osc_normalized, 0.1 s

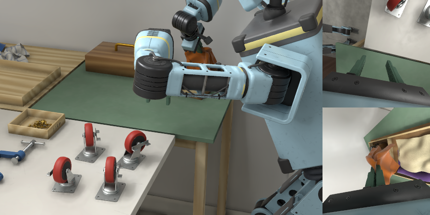R 439 -315 1008, -10 -69 -72, 10 71 -69, 3. L 434 146 988, 0 0 -100, 99 11 0, 58. Base. Camera -161 1634 1748, 33 -84 -44, -93 -37 1

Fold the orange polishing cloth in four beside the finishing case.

[0.000, 0.000, 0.000, 0.000, 0.000, 0.000, 1.00, 0.000, 0.000, 0.000, 0.000, 0.000, 0.000, -0.05, 0.000, 0.000, 0.000]
